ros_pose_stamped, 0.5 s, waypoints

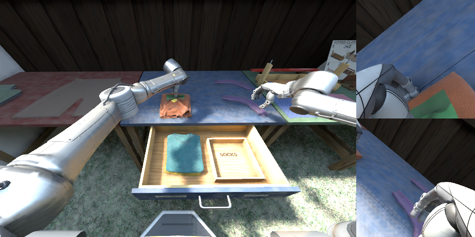R 640 -422 918, 21 4 -98, 96 17 21, 44, tips 14 21 134, 24 80 135, 6 81 135, -11 81 131. L 837 14 820, -19 0 -98, -98 0 19, 28, tips 15 -28 134, 25 -72 136, 6 -73 135, -11 -73 132. Base. Head 0 45. Camera 137 -3 1302, 70 0 -71, 0 -100 0
right_pose: {position: {x: 0.6405, y: -0.4220, z: 0.9178}, orientation: {x: 0.641, y: 0.761, z: 0.081, w: 0.066}}
right_gripper: {position: 0.0437}
right_thumb: {thumb_x: 0.0137, thumb_y: 0.0208, thumb_z: 0.1340}
right_index: {index_x: 0.0244, index_y: 0.0804, index_z: 0.1353}
right_middle: {middle_x: 0.0061, middle_y: 0.0810, middle_z: 0.1352}
right_ring: {ring_x: -0.0112, ring_y: 0.0810, ring_z: 0.1315}
left_pose: {position: {x: 0.8367, y: 0.0142, z: 0.8201}, orientation: {x: 0.705, y: -0.703, z: -0.068, w: 0.067}}
left_gripper: {position: 0.0278}
left_thumb: {thumb_x: 0.0149, thumb_y: -0.0285, thumb_z: 0.1343}
left_index: {index_x: 0.0248, index_y: -0.0720, index_z: 0.1358}
left_middle: {middle_x: 0.0065, middle_y: -0.0729, middle_z: 0.1354}
left_ring: {ring_x: -0.0111, ring_y: -0.0735, ring_z: 0.1316}
base: {forward: 0.0000, left: 0.0000, turn_left: 0.000}
head: {pan: 0.002, tilt: 0.786}

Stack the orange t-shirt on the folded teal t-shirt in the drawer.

right_pose: {position: {x: 0.6407, y: -0.4218, z: 0.9177}, orientation: {x: 0.640, y: 0.761, z: 0.082, w: 0.066}}
right_gripper: {position: 0.0435}
right_thumb: {thumb_x: 0.0140, thumb_y: 0.0205, thumb_z: 0.1340}
left_pose: {position: {x: 0.8366, y: 0.0141, z: 0.8191}, orientation: {x: 0.705, y: -0.703, z: -0.068, w: 0.067}}
left_gripper: {position: 0.0000}
left_thumb: {thumb_x: 0.0173, thumb_y: -0.0495, thumb_z: 0.1289}
left_index: {index_x: 0.0237, index_y: -0.0588, index_z: 0.1326}
left_middle: {middle_x: 0.0065, middle_y: -0.0664, middle_z: 0.1338}
left_ring: {ring_x: -0.0111, ring_y: -0.0654, ring_z: 0.1317}
base: {forward: 0.0002, left: 0.0000, turn_left: 0.000}
head: {pan: -0.001, tilt: 0.784}
